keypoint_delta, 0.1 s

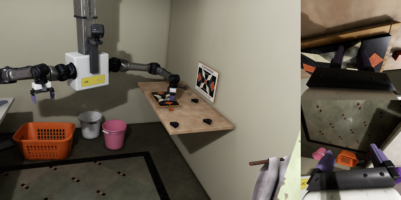R -601 590 1334, 0 100 0, -75 0 -66, 94. L 231 776 1912, 0 100 0, -13 0 -99, 39. Base. Camera 1636, 2 39 92, 100 -6 0

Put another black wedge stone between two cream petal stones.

L498496499498499490503499508 B500500500
